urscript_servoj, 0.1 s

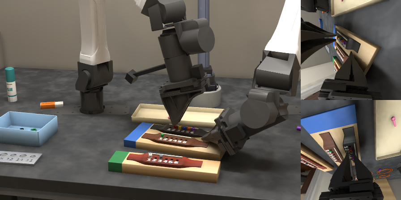R joints 49 0 121 44 85 -20, 247 -83 49, 10 27 -96, -94 35 -1, 13. L joints 31 30 109 26 35 19, 293 -15 26, -29 -78 -55, 19 52 -83, 0. Camera 1317 -111 477, -94 -2 -34, -2 100 -1
servoj([0.8566, -0.0061, 2.1095, 0.7649, 1.4760, -0.3479]) # right
rq_move(210) # right
servoj([0.5478, 0.5170, 1.8973, 0.4483, 0.6151, 0.3387]) # left
rq_move(255) # left

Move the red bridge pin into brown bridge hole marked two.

servoj([0.8566, 0.0109, 2.1095, 0.7592, 1.4784, -0.3479]) # right
